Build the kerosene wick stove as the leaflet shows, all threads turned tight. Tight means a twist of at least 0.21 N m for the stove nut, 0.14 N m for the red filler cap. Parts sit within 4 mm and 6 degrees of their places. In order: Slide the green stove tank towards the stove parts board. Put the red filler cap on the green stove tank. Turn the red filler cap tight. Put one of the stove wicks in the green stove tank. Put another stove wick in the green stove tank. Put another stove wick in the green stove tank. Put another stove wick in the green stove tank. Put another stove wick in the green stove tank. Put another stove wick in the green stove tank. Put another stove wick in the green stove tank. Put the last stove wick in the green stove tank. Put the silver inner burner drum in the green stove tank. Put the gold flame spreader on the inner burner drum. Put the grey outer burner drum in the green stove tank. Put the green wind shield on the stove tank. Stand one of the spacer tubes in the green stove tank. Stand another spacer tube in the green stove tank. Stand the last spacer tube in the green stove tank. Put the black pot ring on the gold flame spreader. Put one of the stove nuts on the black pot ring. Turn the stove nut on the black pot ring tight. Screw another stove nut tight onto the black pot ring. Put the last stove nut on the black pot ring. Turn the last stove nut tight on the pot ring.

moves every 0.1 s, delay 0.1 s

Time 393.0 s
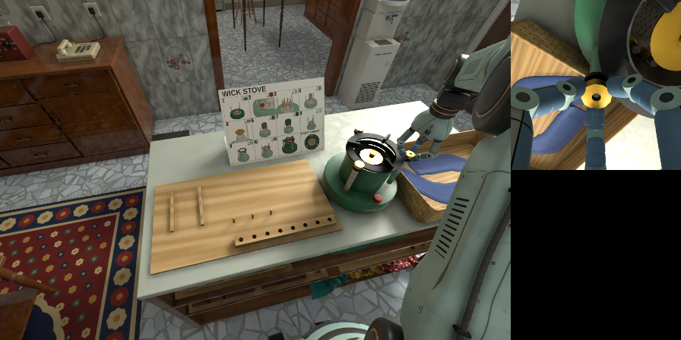C550 R623625373501600500492500600021t500482647i517509647m485508646e580533304 E488550

R498499501500560500500
R499499501500559500500
R499499501500560500500i485490492m516493492
R499499501500560499500
R499499501500560499500
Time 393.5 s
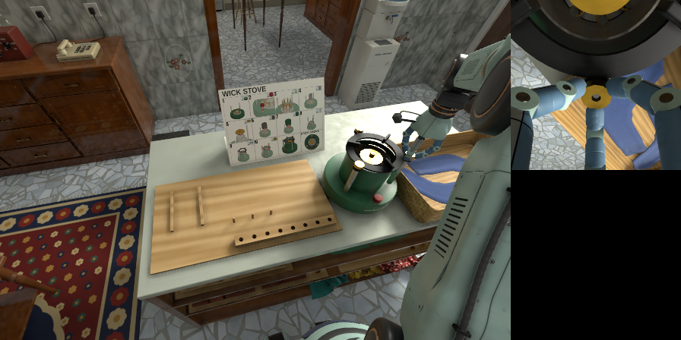C550 R623625373500600499586500551021t500482647i516510646m484508646e580533304 E488550

R499499502500559499500
R500499502501559499500
R500499501501560499500
R500499501500560500500
R500499501500559500500
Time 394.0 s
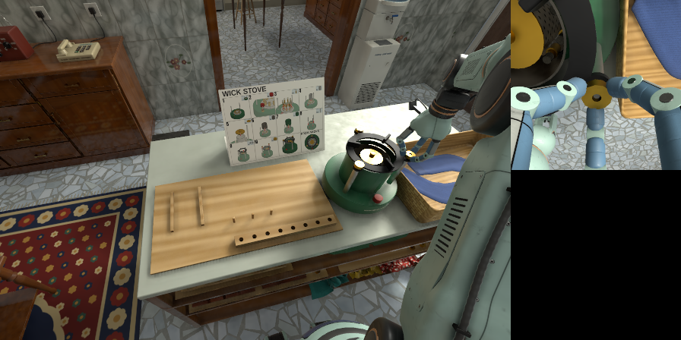C550 R623625373500600499589500454021t500482646i517510647m484509647e581533304 E488550

R501499501500559499500
R501499501500560499500
R500499501500559499500
R501499500500555500500t500509496i488492494m512494494
R501499500500535500500t500503499i496497498m504498498
